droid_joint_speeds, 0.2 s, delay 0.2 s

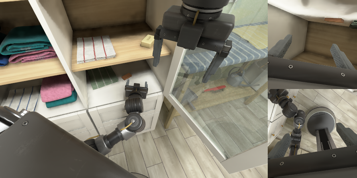R joints 154 -7 -116 98 -39 57 -152, 383 55 443, 0 0 -100, 0 -100 0, 110. L joints 9 4 -30 106 61 -34 161, 593 274 88, 88 39 -27, -39 92 5, 95. Torso joints 633. Camera 119 38 644, 58 31 -76, 48 -88 0

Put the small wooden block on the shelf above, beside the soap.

[0.00, 0.01, 0.00, 0.01, 0.00, -0.01, 0.00, 0.00, 0.40, -0.40, 0.58, -0.75, 0.08, 0.21, 0.08, 0.14, 0.002]
